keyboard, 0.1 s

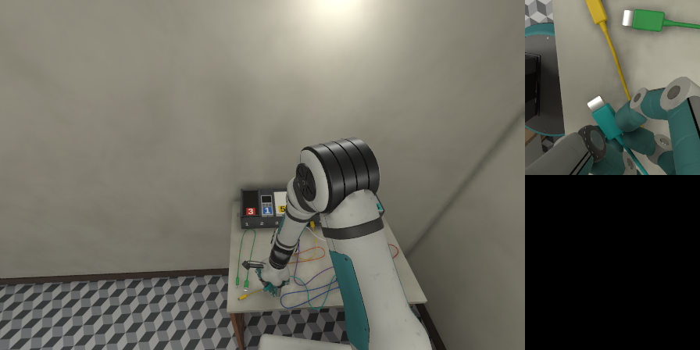R 24 880 351, -18 97 -14, 78 22 59, 24, tips 0 28 99, 15 -3 133, 10 13 133, -9 13 134, -14 -3 133. Base. Camera 922, 0 69 73, 100 0 0

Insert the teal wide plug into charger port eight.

> x17
